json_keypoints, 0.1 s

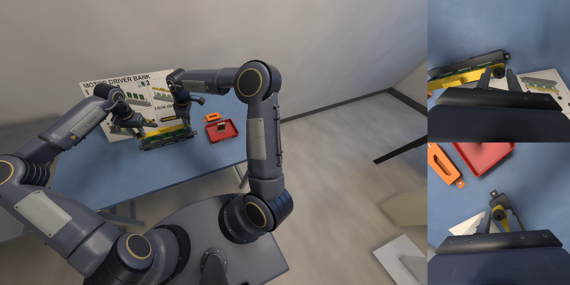R 544 -69 109, 0 0 -100, -88 47 0, 35. L 546 166 107, 1 0 -100, 36 93 0, 35. Base. Camera 40 -24 646, 52 -19 -83, -35 -94 0
{"right": {"points": [543.9, -69.5, 228.7, 568.4, -81.7, 108.7, 520.2, -56.1, 108.7]}, "left": {"points": [545.6, 167.0, 227.3, 556.2, 192.1, 107.2, 536.4, 140.9, 107.3]}, "base": [0.0, 0.0, 0.000]}

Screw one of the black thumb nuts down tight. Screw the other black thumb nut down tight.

{"right": {"points": [544.3, -68.0, 226.9, 569.4, -78.7, 106.9, 519.3, -57.1, 106.9]}, "left": {"points": [547.4, 166.2, 227.5, 554.6, 192.4, 107.4, 539.5, 139.6, 107.5]}}
